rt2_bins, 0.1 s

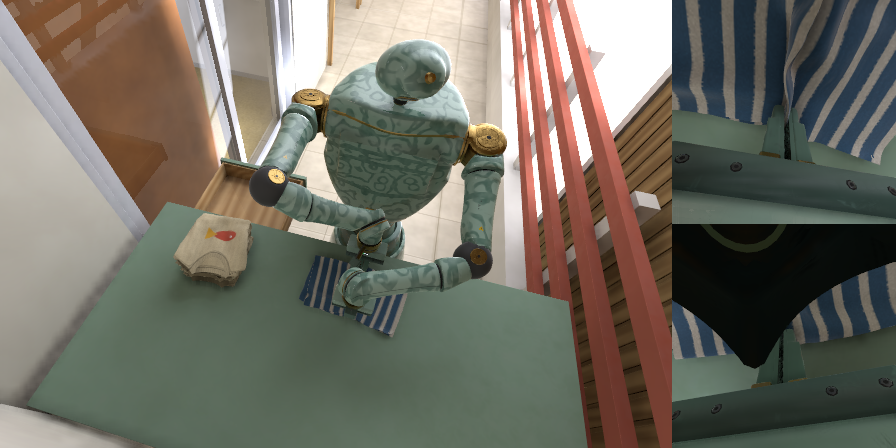R 351 8 842, 11 1 -99, -3 -100 -1, 2. L 482 6 818, -11 -1 -99, 2 100 -1, 3. Base. Camera 886 12 1811, -57 -11 -82, -25 97 5

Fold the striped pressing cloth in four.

0 128 129 133 128 128 128 251 128 128 134 128 128 128 253 128 128 128
